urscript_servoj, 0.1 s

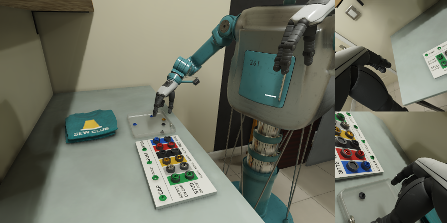R joints 13 48 -26 130 20 -64 33, 448 -227 79, 20 2 -98, 95 25 20, 54, tips 15 -1 124, 15 94 125, 6 43 74. L joints 90 55 -48 136 77 -110 70, 398 222 350, 0 0 -100, -100 0 0, 96, tips 15 12 123, 21 -106 124, 4 -106 125. Torso joints 326. Base. Camera 866 431 429, -51 -76 -41, -83 56 0
servoj([0.2214, 0.8292, -0.4474, 2.2617, 0.3539, -1.1232, 0.5801]) # right
rq_move(111) # right
set_thumb([0.015, -0.001, 0.124]) # right
set_index([0.015, 0.094, 0.125]) # right
set_middle([0.006, 0.043, 0.074]) # right
servoj([1.5767, 0.9593, -0.8361, 2.3707, 1.3366, -1.9112, 1.2167]) # left
rq_move(0) # left
set_thumb([0.015, 0.012, 0.123]) # left
set_index([0.021, -0.106, 0.124]) # left
set_middle([0.004, -0.106, 0.125]) # left
set_torso([0.326])
set_base([0.000, 0.000, 0.0000])

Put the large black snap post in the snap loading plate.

servoj([0.1831, 0.7249, -0.4439, 2.2604, 0.1542, -1.2109, 0.6928]) # right
